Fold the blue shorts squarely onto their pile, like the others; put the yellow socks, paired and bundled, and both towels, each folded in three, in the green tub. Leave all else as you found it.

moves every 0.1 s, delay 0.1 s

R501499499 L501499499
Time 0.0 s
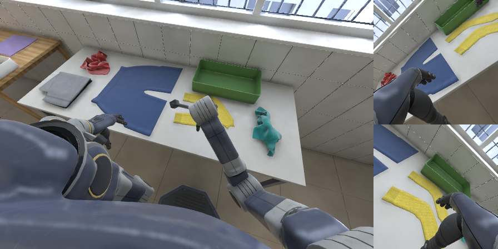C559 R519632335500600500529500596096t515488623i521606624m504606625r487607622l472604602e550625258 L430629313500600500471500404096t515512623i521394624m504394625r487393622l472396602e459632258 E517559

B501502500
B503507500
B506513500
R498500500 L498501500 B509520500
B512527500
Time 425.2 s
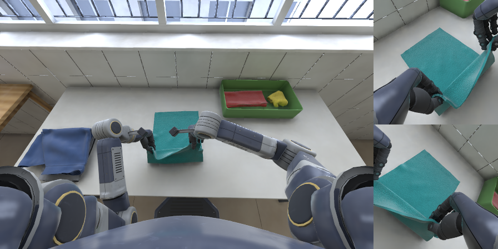C558 R509646312499595467485532593002t516533625i522549625m504551626r487548622l472548609e588610284 L462652309525588460475465410000t516462625i521450626m502452626r487453622l473451609e450633237 E500558

R499505515490503500500 L499505512492495502500
R499507515490503500500 L499506512492495502500
R500509515491504499500 L499508511491495502500
R500511514491504499500 L500509510491495502500
R500512513491503500500e493495510 L500509510492494502500
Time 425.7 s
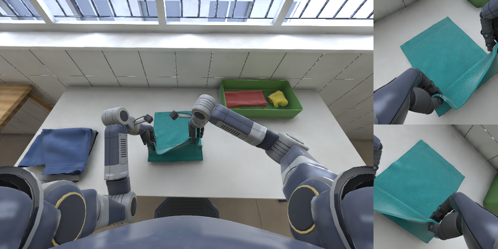C558 R509650321497587450491549587002t515533625i521549625m504551626r487548622l472548609e583608290 L462655315526581448485450415000t516462625i521450626m502452626r487453622l473451609e448633249 E500558

R500513513491503500500 L499509509492494501500
R501513512491503500500 L499509508491495501500
R501513510491504500500 L500509507491495501500
R500513509491504499500 L500509507492494501500
R500514509491503499500 L499509506493494500500
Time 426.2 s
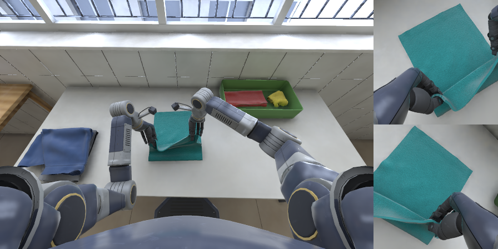C558 R509657327494576436496564577002t515533625i521549625m504551626r487548622l472548609e579606294 L462660320530572438495436424000t516462625i521450626m502452626r487453622l473451609e446631258 E500558

R500515508491503500500 L499509505493494500500
R501516507491503500500 L499509505492494500500
R501516506491503500500 L499509504492494500500
R500513505493503500500 L500507503494496500500
R500509503496502500500 L500504501496497501500
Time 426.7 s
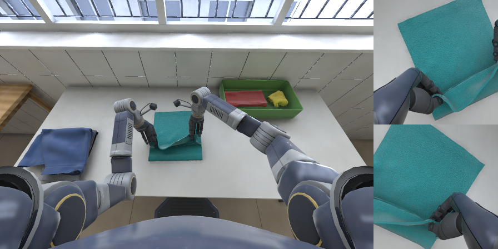C558 R509666331490564423501577564002t515533625i521549625m504551626r487548622l472548609e571605298 L462665323538562431503425434000t516462625i521450626m502452626r487453622l473451609e445629264 E500558

R501504500498501500500
L500500499
hold
hold
hold
R500500499499499500500 L500499500499498499500
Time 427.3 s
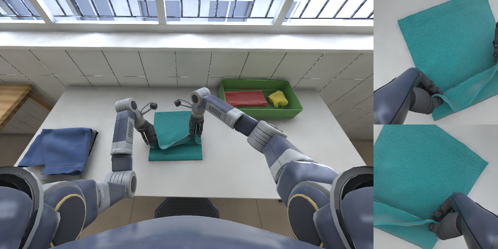C558 R509667331489561422501579562002t515533625i521549625m504551626r487548622l472548609e569605299 L462666323539561430505423436000t516462625i521450626m502452626r487453622l473451609e445629266 E500558

R500500500498499500500 L499499499499496497500
R500499500498500500500 L498499499498493496500
R500499500497501500500 L498500499497491496500
R500500501496500500500 L498499499497491495500
R500500501496500500500 L498499499497490495500
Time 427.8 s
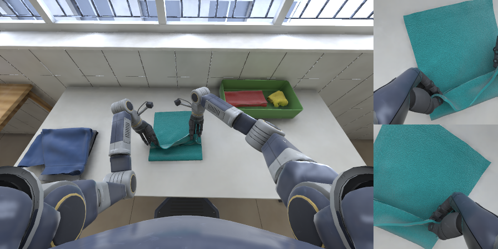C558 R509667332489558419501581558002t515533625i521549625m504550626r487548622l472548609e567604300 L461666323550555433507421439000t516462625i521450626m502452626r487453622l473451609e445629265 E500558

R501500500497500500500 L498500500497490496500
R501500500497500500500 L498500500497491496500
R500499500496500500500 L498499499497491495500
R500499500496500500500 L499499499497491495500
R500500500497500500500 L499499499497492496500
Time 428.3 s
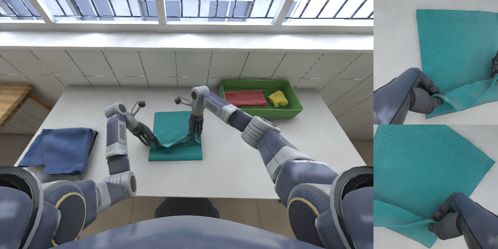C558 R509667332489552415501585552002t515533625i521549625m504550625r487548622l472548609e563602302 L461665324566546441510417446000t516462625i521450626m502452626r487453622l473451609e445629264 E500558

L499499499498495498500
L500500499500497499500
hold
L500499499500500500500
hold
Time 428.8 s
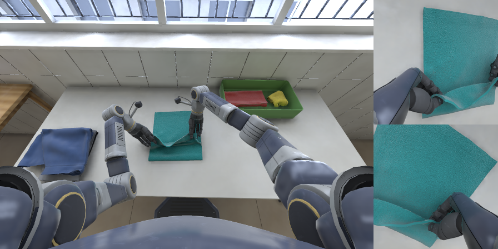C558 R509667333489550414501586550001t515533625i521549625m504550625r487548622l472548609e561602302 L461665324572543445511415448000t516462625i521450626m502452626r487453622l473451609e446630263 E500558

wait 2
R501499499 Lm503510494
R501498499t504532487i499487494m500494497r500503500l499504500 L501498499t502473487i498515493m503506495r500497500l499497501
Rt502513495i500503500m500506499r500511501l498510501 Lt500491496i500499499m501493499r500489501l498491501
R501498499t500495499i500517501m500513500r499519500l499520501 L500498499t499510500i499484500m500482500r499481500l499481501
Rt500489499i500519500m500518500r500515500 Lt498515500i499484500m500485499r500479501
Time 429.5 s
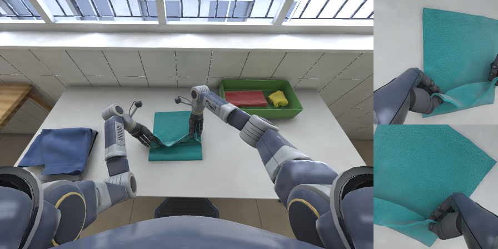C558 R509667333489550414501586550002t515534625i522551626m504552625r487551622l471553610e562602302 L461665324571543445511415448000t517461624i523448626m504449626r487449622l472447609e445630263 E500558

R500498499t500485501i499518499m500515500r501507499l501509499 L500498500t499518501i498483499m501486499r501488499
R500498502t500492500i499508499m500508500r501506499l502506499 L499498503500501501500t499509500i499492499r501495499l501493499
R500498506501500500500t500498500i499502500m500502500 L498499507501503501500t500502500m500496500
R501499510502500500500m500499500r500504500 L497499512501504502500i500501500
R501499513503500500500 L496499515502505503500
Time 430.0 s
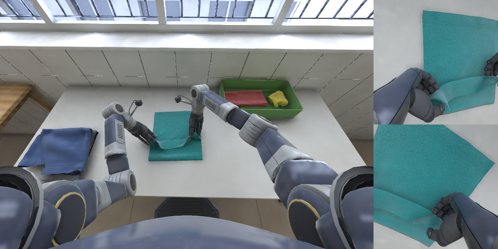C558 R509667334489551414501586551033t515523624i521571625m504571625r488569621l472571610e561601303 L460664326570544443510416448032t515477624i521429625m504430625r488430621l472428609e445629266 E500558

R501498514504500500500 L496498517502505503500
R501498513504499500500 L496498518503506503500e492490519
R501497513506499500500 L497497518504507504500
R501496512507499500500 L498496518506508505500
R502495511507498500500 L499496518506508505500
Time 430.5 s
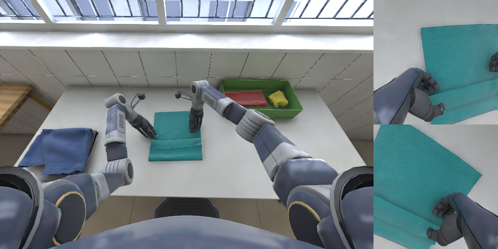C558 R509666342490557418501582557032t515523624i521570626m504570625r488570621l473572609e558597305 L457664335561550438509418443031t515476624i521430625m504430625r488430621l472427609e442625275 E500558

R502494512508498500500 L499495517506508505500
R502493511508499500500e507494503 L500494516507508505500
R502492509509499500500 L501493513508508505500
R502490507510499500500 L502491511509508506500
R502488505510499501500 L503489510510508507500
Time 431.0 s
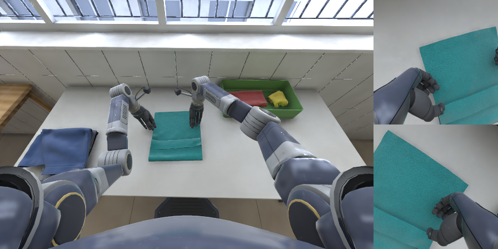C558 R510664349492569428499573569032t515523624i521570626m504570625r488570621l473572609e562596306 L456662345545563437506427432031t515476624i521430625m504430625r488430621l472427609e441621282 E500558

R503486505510499501500 L504487508510509507500
R503485505510499500500 L505486507510508506500
R502487503508500500500 L504488505508506505500
R501490501505500500500 L503491502505504503500
L502495500502502502500
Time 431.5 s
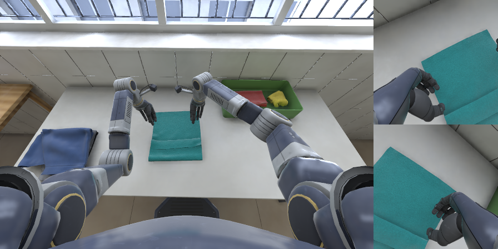C558 R511657353493581441498559581032t515523624i521570626m504570625r488570621l473572609e570596304 L457656350528578444503441419031t515476624i521430625m504430625r488430621l472427609e442621282 E500558

hold
hold
hold
R502499494503499500500t500495500i500505500m500506500r500506500l500506500 L500499494504501500500t500506500i500494500m500495500r500494500l500495500
R503499488507498500500 L501499489507503502500
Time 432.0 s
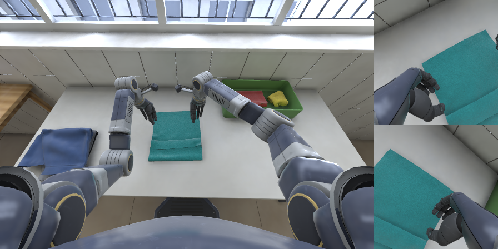C558 R511656353493582443498557582032t515523624i521571626m504570625r488570621l473572609e571596304 L458655350526580445503443418031t515477624i521430625m504430625r488429621l472427609e442621282 E500558

R503499482511498500500 L502499482510504503500
R503499477513497499500t500498500 L502499478513504504500
R504500476514496499500e523512481 L502500476515504504500
R504500477515496500500e522511480 L503501477515505504500
R504501477514496500500 L503501478514505504500
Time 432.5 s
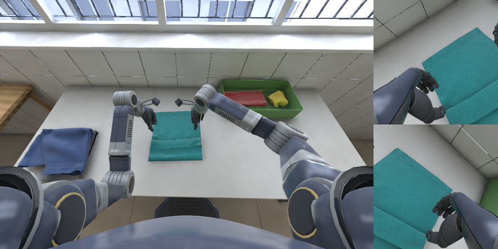C558 R513656344497593463493537593042t515518624i521575626m504576625r488576621l473578609e582602296 L458656341517592464499464407042t515482624i521424625m504425625r488424621l472422609e444629266 E500558

R504502477514497499500 L503502478514504504500
R504502478514497499500 L503503476514504504500
R504503477514496500500 L503504475514504504500
R505506475515496500500e516511470 L504506475515504503500
R505508475515497501500e516509469 L505509474515504503500
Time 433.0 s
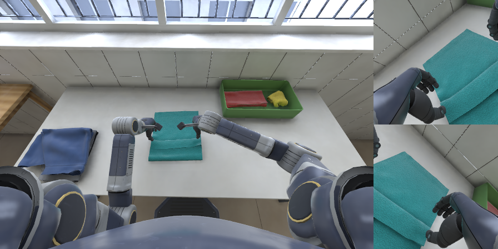C558 R515658333499600490487510599042t515518624i521575626m504576625r488576621l473578609e591610282 L460658329507599490493490401042t515482624i521424625m504425625r488424621l472422609e449633240 E500558

R504511479514497501500 L504511477515503504500
R503514483513497500500 L503514481514503504500
R501517489510498500500 L502518489510502502500
R500520496506498500500 L500521496506501501500
R500520500502499500500 L499520499
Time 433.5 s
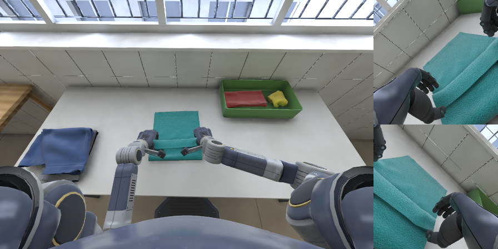C558 R517666325498599514482486597042t515518624i521575626m504576625r488576621l473578609e598614268 L461666322502599513488513402042t515482624i521424625m504425625r488424621l472422609e455627213 E500558

R500516500 L500516499
R500508499 L500508499
L500502499
hold
hold
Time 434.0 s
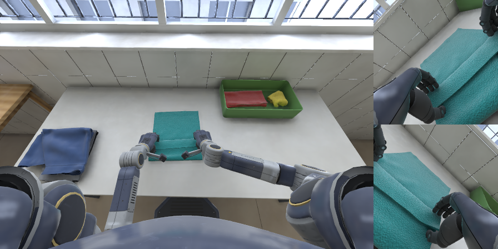C558 R517671325497599514482486597042t515519624i521575626m504576625r488576621l473578609e597615266 L461671321502599514487514402042t515482624i521424625m504425625r488424621l472422609e455626211 E500558

R500500500502500500500t500504500i500495500m500496500r500496500l500497500 L500500500502500500500t500496500i500504500m500504500r500504500l500505500
R500501501504500501500t500505500m500495500r500495500 L500500501504500499500t500495500r500505500
R500501502505500501500i500494500m500495500r500495500l500496500 L500500501504500499500t500495500i500504500m500504500l500505500
R499500502504500501500t500504500i500494500m500495500r500495500l500496500 L500500501503500500500t500496500i500504500m500504500r500505500l500505500
R499500502t500504500i500494500m500495500r500495500l500496500 L500500502502500500500t500496500i500504500m500504500r500505500l500505500
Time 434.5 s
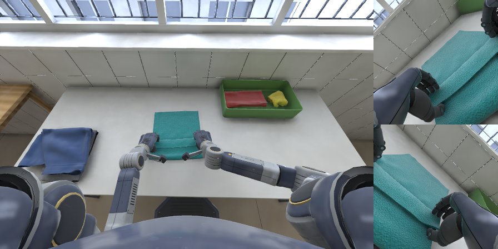C558 R517671326496598520482480596032t515523624i521569626m504571625r488571621l473574609e598615265 L461671322502598519488519403034t515478624i521429625m504429625r488429621l472428609e455625210 E500558

R499500503501500500500i500494500m500495500r500495500l500496500 L501500503t500496500i500504500m500504500r500505500l500505500
R499499503t500504500i500494500m500495500r500495500l500495500 L500499503501500500500t500496500i500504500m500504500r500505500l501505500
R499499502t500504500i500494500m500495500r500495500l500495500 L500499503t500496500i500504500m500504500r500505500l501505500
R499499502t500504500i500494500m500495500r500495500l500495500 L500499503t500496500i500504500m500505500r500505500l500505500
R499499502t500505500i500493500m500495500r500495500l500495500 L500499502t500495500i500504500m500505500r500505500l500505500
